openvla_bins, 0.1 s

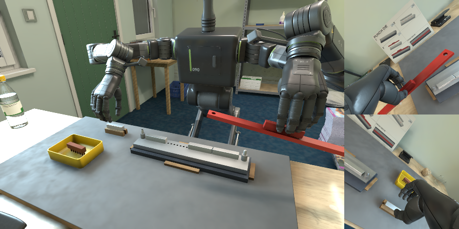R -203 4 695, 3 90 43, -41 40 -82, 34, tips 15 22 125, 21 71 126, 4 71 125, -12 71 122, -27 74 110. L 240 21 434, 4 90 43, 40 -41 82, 8, tips 15 -34 124, 21 -57 125, 4 -57 126, -12 -54 122, -27 -53 109. Base. Camera 1190, -4 -90 -43

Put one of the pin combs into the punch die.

128 131 129 128 128 128 89 128 128 128 128 128 128 128 128 128 128 128 128 128 128 128 128 128 128 128 128 128 0 128 128 128 128 128 128 128 128 128 128 128 128 128 128 128 128 128 128
